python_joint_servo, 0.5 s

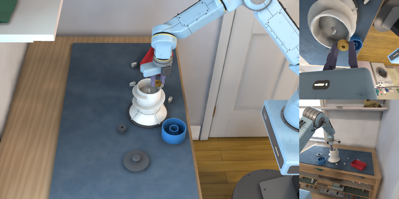R joints 30 41 36 89 -46 69 -117, 613 -70 186, 0 0 -100, -93 -36 0, 27. Torso joints 529. Base. Camera 732 1052 1158, -5 -72 -69, -100 4 4
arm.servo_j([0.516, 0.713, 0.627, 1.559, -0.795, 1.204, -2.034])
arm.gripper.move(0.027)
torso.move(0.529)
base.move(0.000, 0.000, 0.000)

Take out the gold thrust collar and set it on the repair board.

arm.servo_j([0.601, 0.564, 0.671, 1.967, -0.731, 0.910, -1.829])
arm.gripper.move(0.000)
